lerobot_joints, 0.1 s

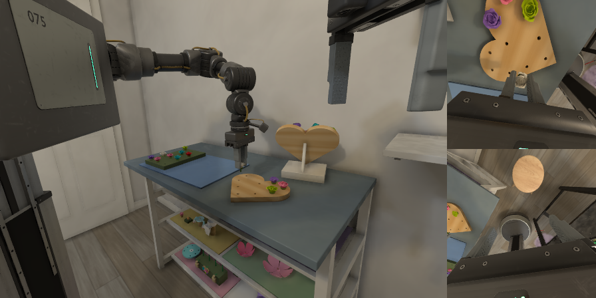R joints 126 21 -125 88 -71 34 152, 574 -234 336, 0 0 -100, 0 -100 0, 110. L joints 94 34 -111 107 -71 -2 118, 492 247 101, 0 0 -100, -69 -72 0, 23. Torso joints 769. Camera 411 -453 345, 3 97 -26, 100 -4 -5
{"right_j1.pos": 126.5, "right_j2.pos": 21.4, "right_j3.pos": -125.5, "right_j4.pos": 88.2, "right_j5.pos": -70.8, "right_j6.pos": 34.2, "right_j7.pos": 151.9, "right_grip.pos": 100, "left_j1.pos": 93.7, "left_j2.pos": 34.0, "left_j3.pos": -111.1, "left_j4.pos": 106.6, "left_j5.pos": -70.9, "left_j6.pos": -2.3, "left_j7.pos": 117.6, "left_grip.pos": 21, "t1.pos": 768.8}

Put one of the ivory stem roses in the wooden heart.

{"right_j1.pos": 126.5, "right_j2.pos": 21.4, "right_j3.pos": -125.5, "right_j4.pos": 88.1, "right_j5.pos": -70.8, "right_j6.pos": 34.3, "right_j7.pos": 151.9, "right_grip.pos": 100, "left_j1.pos": 93.0, "left_j2.pos": 25.9, "left_j3.pos": -111.1, "left_j4.pos": 99.2, "left_j5.pos": -70.1, "left_j6.pos": -0.4, "left_j7.pos": 118.1, "left_grip.pos": 20, "t1.pos": 768.2}
